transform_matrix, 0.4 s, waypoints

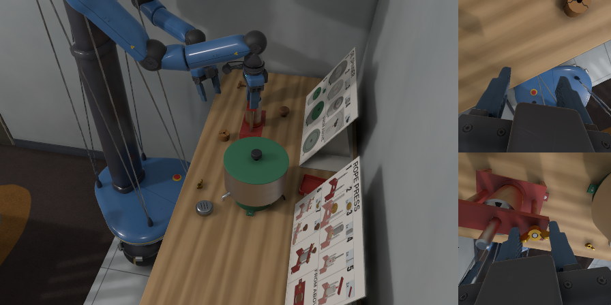R 547 67 217, 0 0 -100, 68 -73 0, 39. L 319 150 104, 33 -10 -94, -28 -96 0, 64. Base. Camera 1049 -928 1083, -36 60 -71, 86 51 0
right matrix: 0.735 0.678 0.005 0.547 0.678 -0.735 0.002 0.067 0.005 0.001 -1.000 0.217; gripper: 0.039
left matrix: 0.901 -0.285 0.327 0.319 -0.267 -0.959 -0.100 0.150 0.342 0.003 -0.940 0.104; gripper: 0.064
base: 0.000 0.000 0.000

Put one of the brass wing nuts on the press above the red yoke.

right matrix: 0.830 0.558 0.003 0.546 0.558 -0.830 0.002 0.067 0.004 0.001 -1.000 0.216; gripper: 0.052
left matrix: 0.902 -0.285 0.326 0.319 -0.267 -0.959 -0.100 0.150 0.341 0.003 -0.940 0.104
